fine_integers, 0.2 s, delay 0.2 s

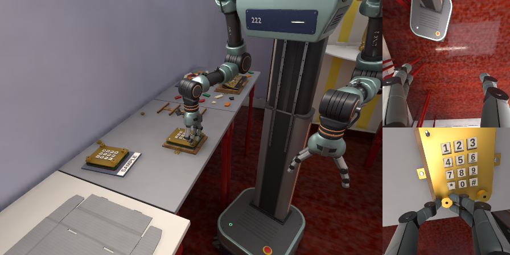R 301 -232 54, 0 0 -100, -98 -20 0, 13, tips 0 -17 146, 12 14 147, -12 13 147. L 263 250 115, 0 0 -100, -21 98 0, 126, tips 0 75 145, 12 -74 147, -12 -74 147. Base. Camera 875 346 621, -60 -61 -53, -69 72 -6
30056,-23170,5356,-24297,19868,-41,1290,0,-1658,14582,1151,1357,14683,-1152,1328,14652,26276,25025,11515,3349,-31232,-28,12610,0,7514,14544,1152,-7408,14653,-1152,-7408,14653,0,0,0

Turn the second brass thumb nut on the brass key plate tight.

30028,-23132,5502,-28253,13689,-13,2128,0,-2101,14611,1151,1786,14696,-1152,1759,14667,26259,25029,11516,3349,-31240,-39,12610,0,7515,14544,1151,-7410,14652,-1152,-7410,14652,8,2,0
